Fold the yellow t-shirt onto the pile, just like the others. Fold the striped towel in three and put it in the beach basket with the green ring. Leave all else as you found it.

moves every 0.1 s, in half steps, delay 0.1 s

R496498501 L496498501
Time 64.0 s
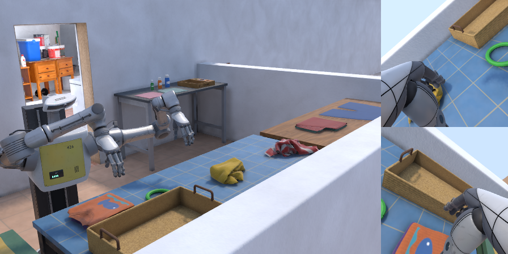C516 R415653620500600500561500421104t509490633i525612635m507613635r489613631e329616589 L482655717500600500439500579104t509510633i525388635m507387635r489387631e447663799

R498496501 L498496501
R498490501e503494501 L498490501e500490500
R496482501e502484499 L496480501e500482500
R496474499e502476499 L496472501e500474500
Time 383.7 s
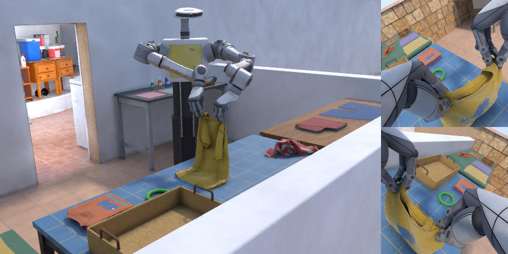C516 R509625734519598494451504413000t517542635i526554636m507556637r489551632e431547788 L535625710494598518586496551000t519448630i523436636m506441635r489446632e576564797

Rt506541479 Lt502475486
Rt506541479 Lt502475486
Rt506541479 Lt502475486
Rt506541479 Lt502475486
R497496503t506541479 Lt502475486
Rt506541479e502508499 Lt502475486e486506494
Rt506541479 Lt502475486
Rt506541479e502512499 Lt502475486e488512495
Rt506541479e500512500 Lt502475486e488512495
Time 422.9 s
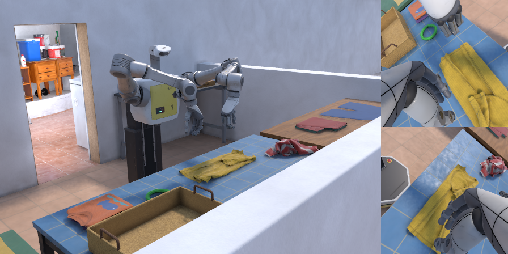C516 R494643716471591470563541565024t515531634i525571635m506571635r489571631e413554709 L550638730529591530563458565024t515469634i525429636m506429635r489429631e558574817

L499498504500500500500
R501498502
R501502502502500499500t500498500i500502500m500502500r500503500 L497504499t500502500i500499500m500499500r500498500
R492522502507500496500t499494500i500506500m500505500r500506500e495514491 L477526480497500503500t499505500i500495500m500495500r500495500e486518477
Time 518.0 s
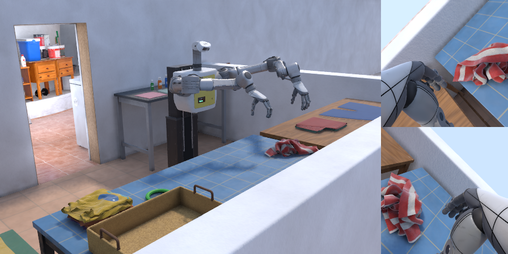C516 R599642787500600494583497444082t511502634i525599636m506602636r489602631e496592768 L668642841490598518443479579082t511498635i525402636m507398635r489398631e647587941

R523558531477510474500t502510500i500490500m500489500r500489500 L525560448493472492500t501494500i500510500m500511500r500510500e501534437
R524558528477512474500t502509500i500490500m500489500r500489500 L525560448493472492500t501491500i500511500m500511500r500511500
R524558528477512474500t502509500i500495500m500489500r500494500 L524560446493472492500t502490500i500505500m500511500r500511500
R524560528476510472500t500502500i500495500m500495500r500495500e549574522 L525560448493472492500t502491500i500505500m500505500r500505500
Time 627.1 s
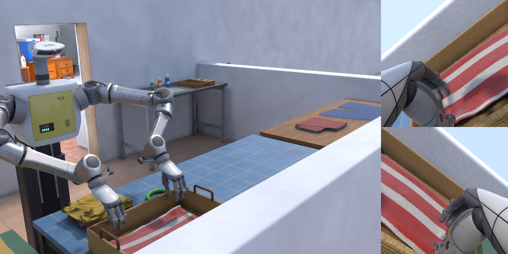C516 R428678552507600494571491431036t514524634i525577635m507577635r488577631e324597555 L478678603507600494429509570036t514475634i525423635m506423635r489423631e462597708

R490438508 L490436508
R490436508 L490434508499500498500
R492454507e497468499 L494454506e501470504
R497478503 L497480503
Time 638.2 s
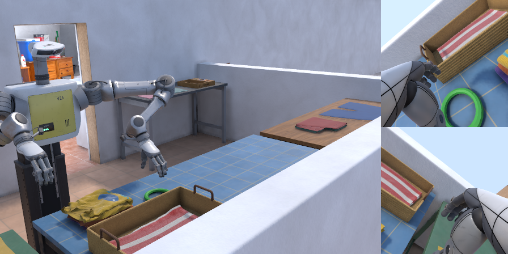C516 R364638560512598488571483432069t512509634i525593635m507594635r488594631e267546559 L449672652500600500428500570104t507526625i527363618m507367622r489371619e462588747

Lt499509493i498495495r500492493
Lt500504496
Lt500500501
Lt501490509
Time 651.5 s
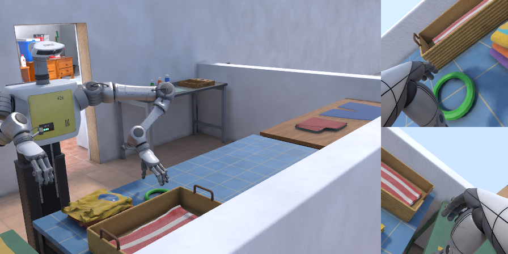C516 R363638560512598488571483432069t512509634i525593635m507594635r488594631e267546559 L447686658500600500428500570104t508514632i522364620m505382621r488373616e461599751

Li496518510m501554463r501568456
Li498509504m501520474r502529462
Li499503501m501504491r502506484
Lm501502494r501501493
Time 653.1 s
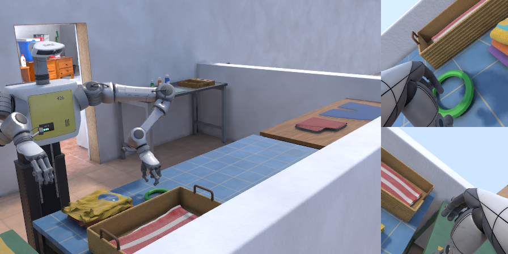C516 R364638560512598488571483432069t512509634i525593635m507594635r488594631e267546559 L447689658500600500428500570028t515480623i516417625m507453580r489456572e461601751

L499504503t499498501i501506498m500500498r500500497
L499504503t499506500i500503499m500500501r501500500
Lt500499498i500501499m500500501r500500501
L498502501t500499498i500501500
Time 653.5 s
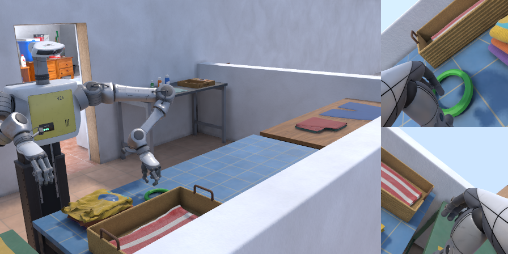C516 R364638560512598488571483432069t512509634i525593635m507594635r488594631e267546559 L447690659500600500428500570025t515480624i517424623m507453580r489456571e461602751

L498504501i500501500
L498504501t500497499
L499504503t500499500i500501500
L499504503499500498500t500492499i501508498m500500498r500500498
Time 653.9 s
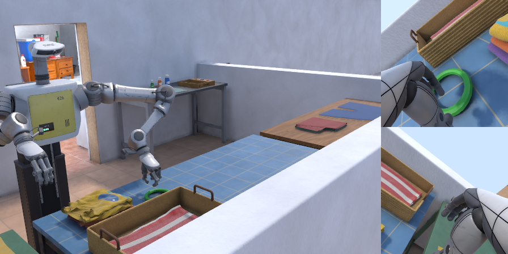C516 R364638560512598488571483432069t512509634i525593635m507594635r488594631e267546559 L447691659500600500428500570022t515477622i517424623m507453580r489456572e461603751

L498504501t500499500i500501500m500499500r501500500e503498489
L498502501t500499500e503496491
L498502501t500501500i499496501m500500501r500500501e501502496
L499504503t500499500
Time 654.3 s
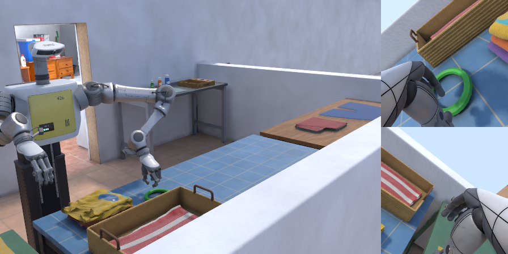C516 R364638560512598488571483432069t512509634i525593635m507594635r488594631e267546559 L447692659500600500428501570019t516475622i517426623m507452580r490456571e461602750

L499504503
L498502501
hold
hold
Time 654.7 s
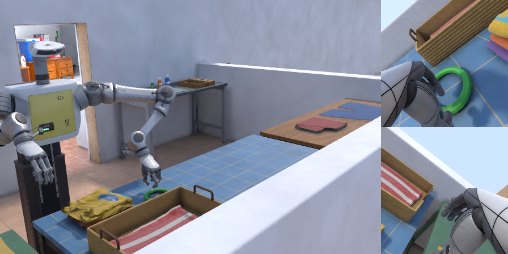C516 R364638560512598488571483432069t512509634i525593635m507594635r488594631e267546559 L447693659500600500428500570019t516474622i517425623m507453580r489456571e461603750

hold
L498506501
L500514500
L501518502
L499520503
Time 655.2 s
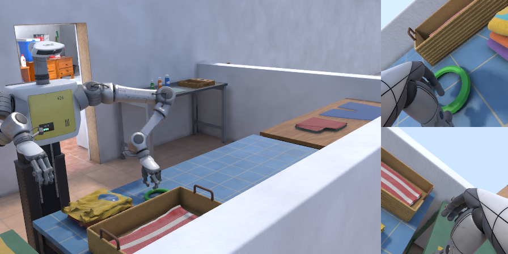C516 R364638560512598488571483432069t512509634i525593635m507594635r488594631e267546559 L448695658500600500428501570019t516474622i517425623m507453580r489456571e461605750

L498520501
L500518500502500499500
L500512500
L498508501500500500500
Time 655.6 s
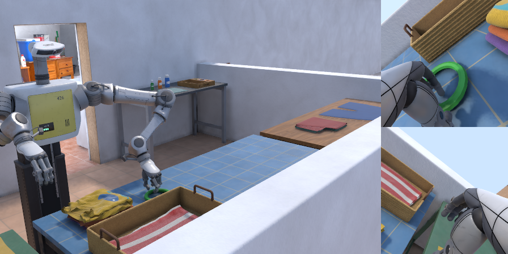C516 R364638560512598488571483432069t512509634i525593635m507594635r488594631e267546559 L448699658500600500428500570019t516474622i517425623m507453580r489456571e460608749

L499508503
L499508503
L498506501
L498506501
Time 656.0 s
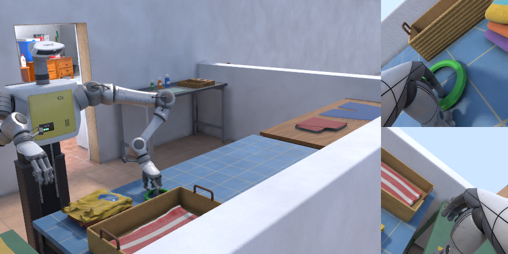C516 R364638560512598488571483432069t512509634i525593635m507594635r488594631e267546559 L448701659500600500428500570019t516474622i517425623m507453580r489456571e460609749

hold
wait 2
Lt500497500i500503500
L498500501t501496500i501505500
Lt501495500
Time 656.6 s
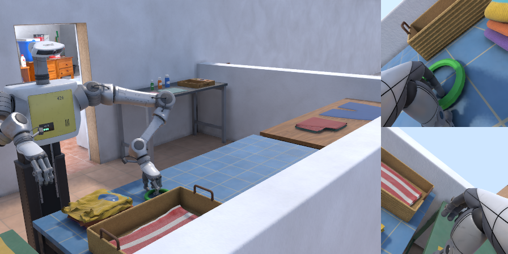C516 R364638560512598488571483432069t512509634i525593635m507594635r488594631e267546559 L448702659500600500428500570017t516472622i517426623m507453580r489456571e460610749

Lt501496500i501505500
Lt500496500i500504500
Lt501496500i500504500
Lt501496500i500499500
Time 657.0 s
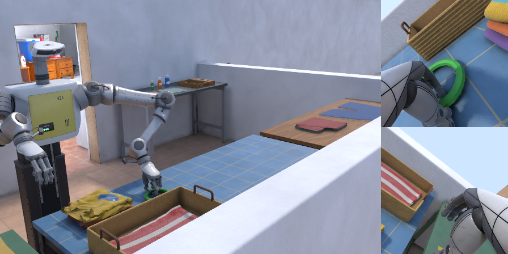C516 R364638560512598488571483432069t512509634i525593635m507594635r488594631e267546559 L448702658500600500428500570009t517467622i518431623m507453580r489456571e460610749

Lt501496500
Lt500497499i501504499m500500499r500500499
Lt500494498i501509497m500500497r500500497
Lt500491497i502513495m500500496
Lt501491497r500500497
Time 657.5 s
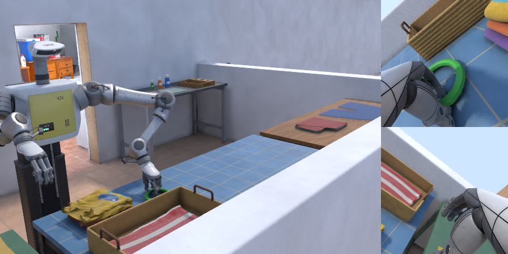C516 R364638560512598488571483432069t512509634i525593635m507594635r488594631e267546559 L448702659500600500428500570006t517464622i519432623m507453579r489456570e460610749

Lt501490497i502511496m500500497r500500497
Lt501490497m500500497r500500497
Lt501490497m500500497r500500497
Lt501490497m500500497r500499497
Lt501490497m500500497r500499497
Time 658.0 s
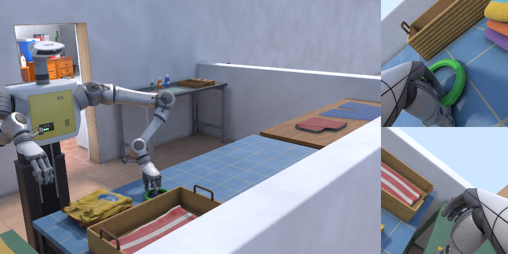C516 R364638560512598488571483432069t512509634i525593635m507594635r488594631e267546559 L448702659500600500428500570005t517464622i519433623m507453574r489456565e460610749

Lt501490497m500500497r500499497
Lt501490497m500500497r500499497
Lt501490497m500499498
L501500502t501489497m500499498r500499499
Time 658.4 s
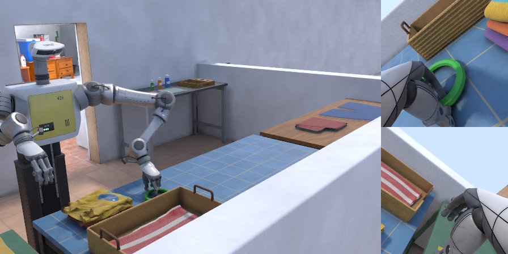C516 R364638560512598488571483432069t512509634i525593635m507594635r488594631e267546559 L448702659500600500428500570005t517464622i519434623m507453570r489455562e460610749

Lt501489497m500499499r500499499
Lt501489497m500499499
L498500501t501489497
Lt501489497
Lt501489497
Lt501490497
L498496501t501490496
L498490501
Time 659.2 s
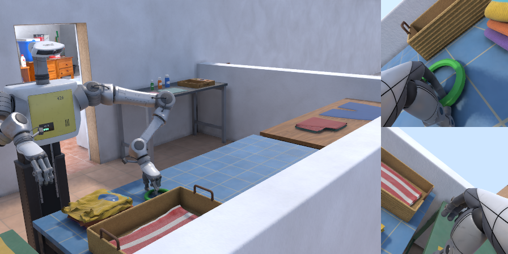C516 R364638560512598488571483432069t512509634i525593635m507594635r488594631e267546559 L448702659500600500428500570006t517464622i519434623m507451568r489454560e460610749

L500486500
L500482500
L500482500
L500482500e505482496
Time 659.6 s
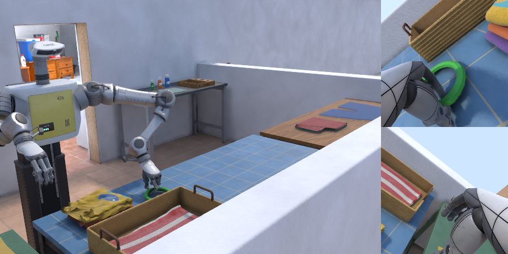C516 R364638560512598488571483432069t512509634i525593635m507594635r488594631e267546559 L448700658500600500428500570006t517464621i519433624m507451568r489454560e460609749

L500482500
L500482500
L498486501t501491498i502512494
L499492503
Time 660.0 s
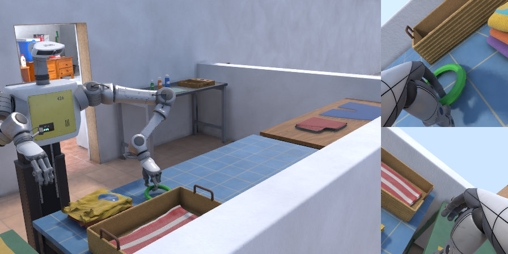C516 R364638560512598488571483432069t512509634i525593635m507594635r488594631e267546559 L448696658500600500428500570005t518463620i519433624m507451568r489454560e461606749

hold
hold
hold
L499492498
L503486497
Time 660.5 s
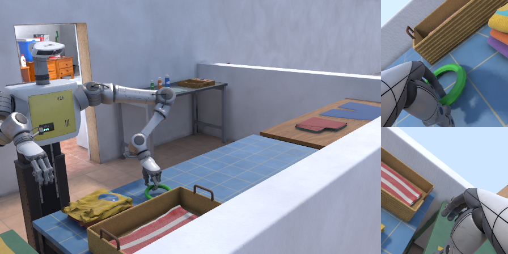C516 R364638560512598488571483432069t512509634i525593635m507594635r488594631e267546559 L448696658500600500428500570005t518463621i519433624m507451568r489454560e461605749

L503484497
L503484497
L503482495
L503482495
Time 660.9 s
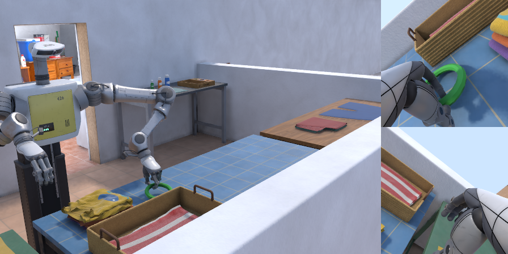C516 R364638560512598488571483432069t512509634i525593635m507594635r488594631e267546559 L449694657500600500428500570005t518463621i519433624m507451568r489454560e461604749

L503484497
L503484497t501492499
L504484494
L504484494
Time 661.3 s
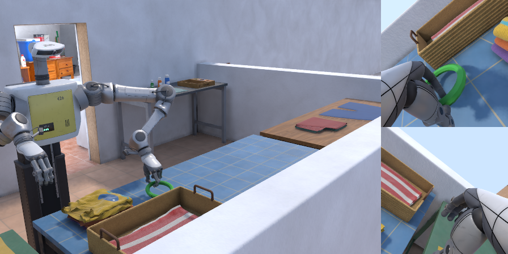C516 R364638560512598488571483432069t512509634i525593635m507594635r488594631e267546559 L450691656500600500428500570005t518463621i519433624m507451568r489454560e461601749

L504484494
L504484494
L506484494
L507482496
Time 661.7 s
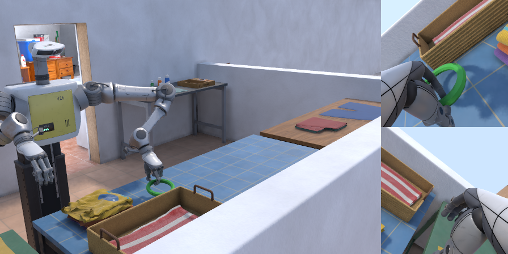C516 R364638560512598488571483432069t512509634i525593635m507594635r488594631e267546559 L451688655500600500428500570006t517464621i519433624m507451568r489454560e462600748

L507482496
L504484494
L503490497
L500494500
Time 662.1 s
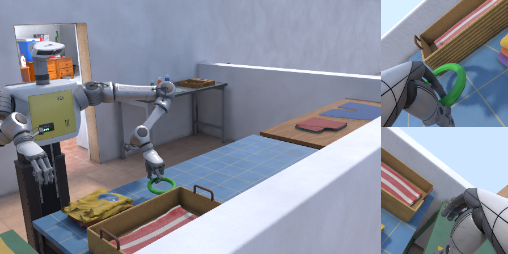C516 R364638560512598488571483432069t512509634i525593635m507594635r488594631e267546559 L453685653500600500428500570006t517464621i519433624m507451568r489454560e462597748

hold
hold
L498484501497500499500
L499470498e501480497
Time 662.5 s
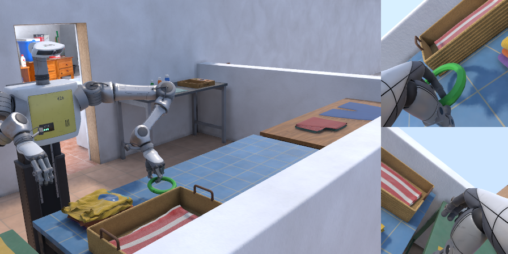C516 R364638560512598488571483432069t512509634i525593635m507594635r488594631e267546559 L453684653500600500428500570006t517464621i519433624m507451568r489454560e462597748

L499464498
L497464499
L497464499497500499500
L497466499t501492498i502513493
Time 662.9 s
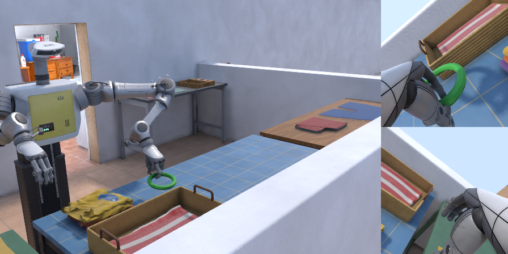C516 R364638560512598488571483432069t512509634i525593635m507594635r488594631e267546559 L453678653500600499428501570006t517464621i519433624m507451568r489454560e462593749

L497464499
L497464497499500498500
L499464490
L503464482499500498500
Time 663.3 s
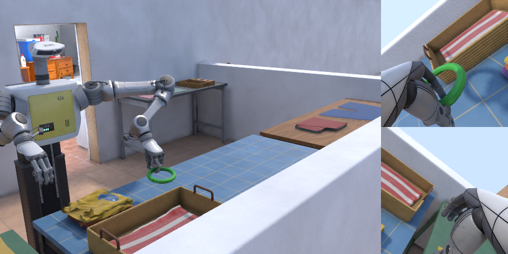C516 R364638560512598488571483432069t512509634i525593635m507594635r488594631e267546559 L453671652501600498428502570006t517464621i518433624m507451568r489454560e462589750

L503464478e504476480
L503462476497500499500
L501462477
L501464477
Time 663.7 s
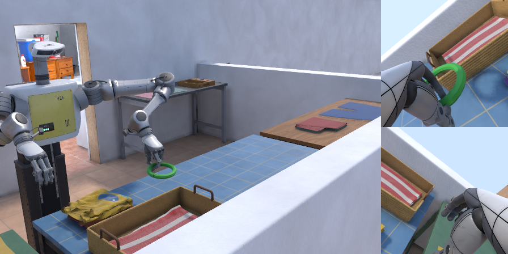C516 R364638560512598488571483432069t512509634i525593635m507594635r488594631e267546559 L454663647502600498428503570006t517464621i518433624m507451568r489454560e462584747

L503474465499500498500
L505486452499500496500
L507490445
L507490445
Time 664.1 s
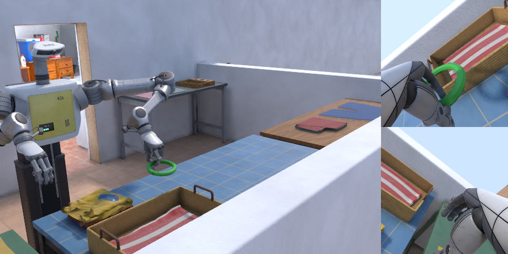C516 R363638560512598488571483432069t512509634i525593635m507594635r488594631e267546559 L455658640503600497428504570006t517464621i518433624m507451568r489454560e463583740

L506490446497500499500e503500444
L504490446
L504490448
L506490448
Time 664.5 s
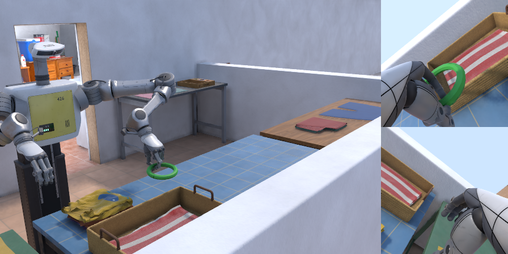C516 R364638560512598488571483432069t512509634i525593635m507594635r488594631e266546560 L457657627503600497428505570006t517464621i518433624m507451568r489454560e464583729

L506490448
L506490446497500499500
L506498446
L506506448e495510447
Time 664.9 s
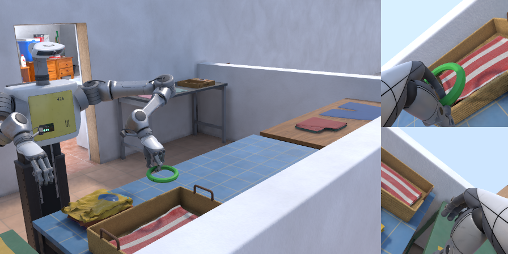C516 R364638560512598488571483432069t512509634i525593635m507594635r488594631e266546560 L458655615503600496428505570006t517464621i518433624m507451568r489454560e464583719

L506508448e493508446
L506508448
L506510448
L506506446
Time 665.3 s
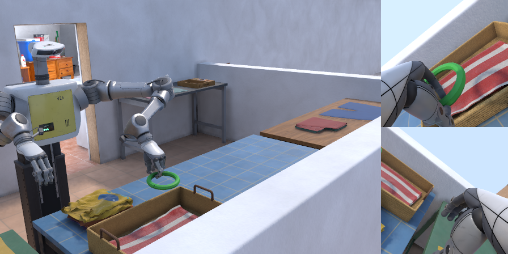C516 R363638560512598488571483432069t512509634i525593635m507594635r488594631e267546559 L460658604503600496428505570006t517464621i518433624m507451568r489454560e462585708

L506508448
L506508448
L506508448
L505510450e483512447
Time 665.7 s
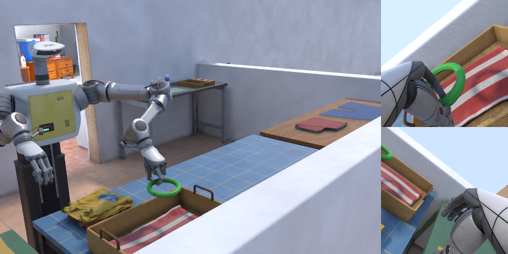C516 R363638560512598488571483432069t512509634i525593635m507594635r488594631e267546559 L461660591503600496428505570006t517464621i518433624m507451568r489454560e460588697

L505516463
L503522476
L501526485
L501526485
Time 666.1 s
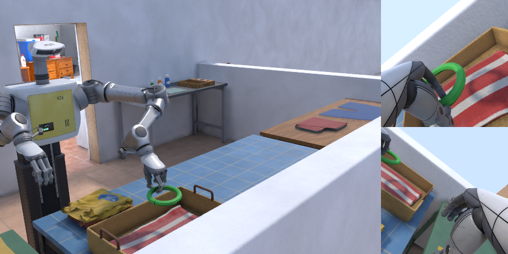C516 R363638560513598488571483431069t512509634i525593635m507594635r488594631e267546559 L462664582503600496428505570006t517464621i518433624m507451568r489454560e457591689

L503526482
L500526481
L501526483
L501526485
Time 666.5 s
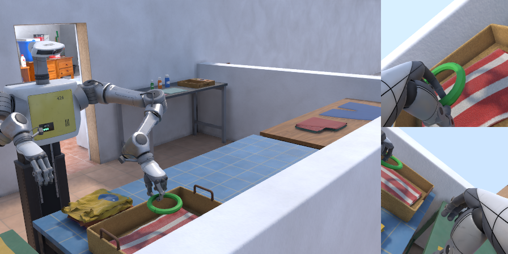C516 R363638560513598488571483432069t512509634i525593635m507594635r488594631e267546559 L463670578503600496428505570006t517464621i518433624m507451568r489454560e454596684

L501526491t500492499i502513493
L499528498e491518486
L499528504
L499526504499500498500
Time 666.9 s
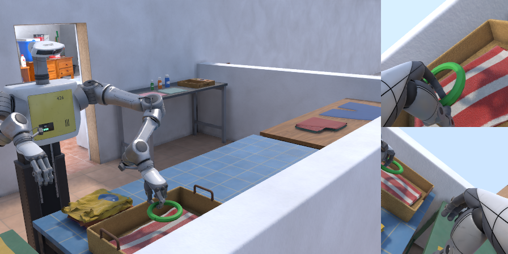C516 R363638560513598488571483432069t512509634i525593635m507594635r488594631e267546559 L463677575503600496428505570006t517464622i518433623m507451568r489454560e452601681

L499528503t501491497
L499526503
L501514504
hold
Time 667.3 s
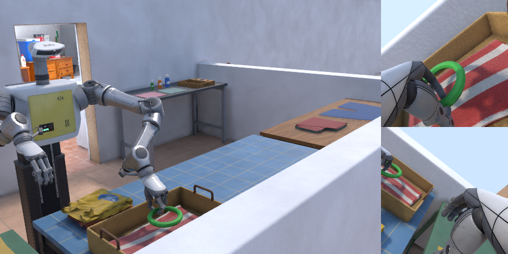C516 R363638560513598488571483432069t512509634i525593635m507594635r488594631e266546559 L463683575504600496428505570006t517464622i518434623m507451568r489454560e451605680

L499496503
hold
hold
hold
